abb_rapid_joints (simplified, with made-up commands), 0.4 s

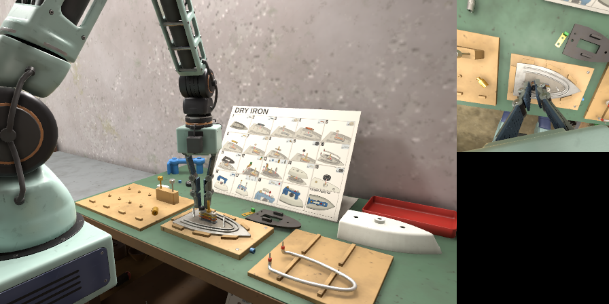R joints 16 25 26 123 -19 36 -5, 425 41 910, 0 0 -100, 46 -89 0, 11. Torso joints 369. Base. Camera -108 -480 1204, 75 62 -23, 63 -78 -2
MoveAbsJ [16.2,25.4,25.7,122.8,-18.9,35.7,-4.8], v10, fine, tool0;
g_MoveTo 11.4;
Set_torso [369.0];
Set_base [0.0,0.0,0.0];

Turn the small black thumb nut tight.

MoveAbsJ [15.9,25.4,25.2,122.6,-18.3,35.7,-2.9], v10, fine, tool0;
g_MoveTo 21.4;
